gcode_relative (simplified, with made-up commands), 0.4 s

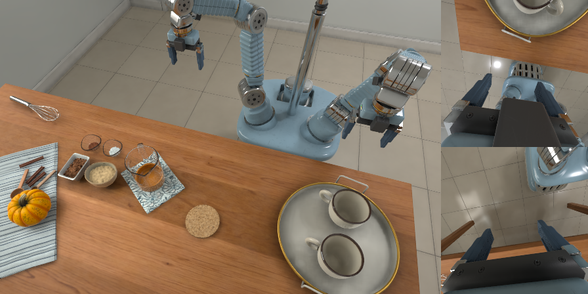R 257 -411 145, 0 0 -100, 0 100 0, 94. L 424 203 146, 0 0 -100, 0 -100 0, 94. Camera 995 -25 774, -54 -20 -82, -31 95 -2

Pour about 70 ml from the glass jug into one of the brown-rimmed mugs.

T1 G91 G1 X0.0 Y-0.6 Z29.5
T2 G91 G1 X0.5 Y0.1 Z29.3
